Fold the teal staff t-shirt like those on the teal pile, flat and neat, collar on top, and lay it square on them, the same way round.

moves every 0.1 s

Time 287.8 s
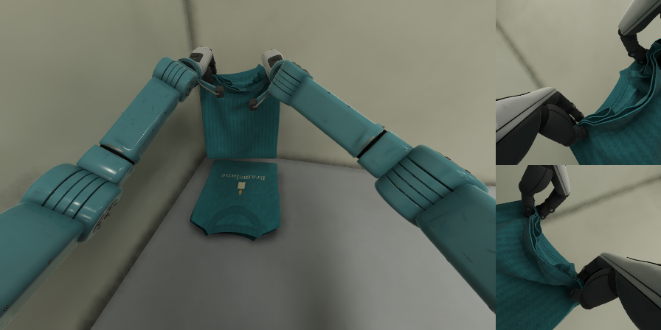C538 R518550410516561578473427563001t519540623i521558626m506555625e563557303 L473549414509565576492576436002t513464624i521448626m501447626e437564301 E500538

R502507507503500500500 L501505507503500499500
R502508507503500500500 L501506507503500500500
R502508507503500500500 L501506507503500500500
R501508507503500499500 L502506507503500500500
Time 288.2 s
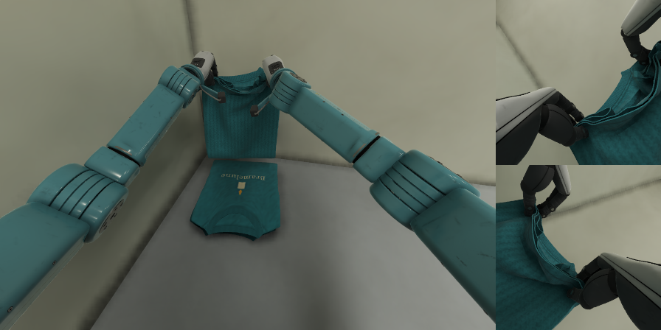C538 R519553413516558580473424560001t519540623i521558626m506555625e561559302 L473552417510561578492579439002t513464624i521448626m501447626e439564301 E500538

R501507507503500500500 L502505507503500499500
R502507507503500500500 L502505507503499499500
R503507507503500500500 L502506507503499500500
R502508507503500499500 L502506507503500500500
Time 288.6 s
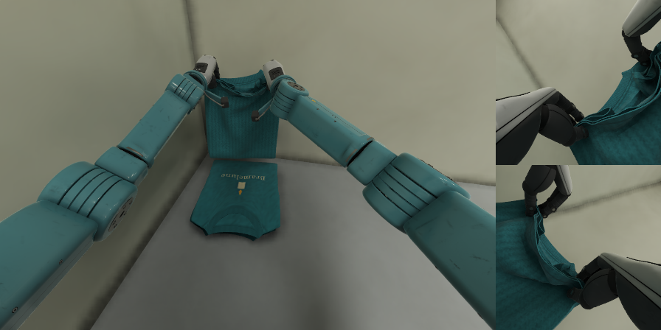C538 R520556416516554582473422557001t519541623i521558626m506555625e559560302 L474554420509558581493581442002t513464624i521448626m501447626e443563301 E500538

R501508507503500499500 L501505507503500500500
R501507506503500500500 L501504506503500500500
R502506506503500500500 L501504506503500499500
R501505505 L501504505
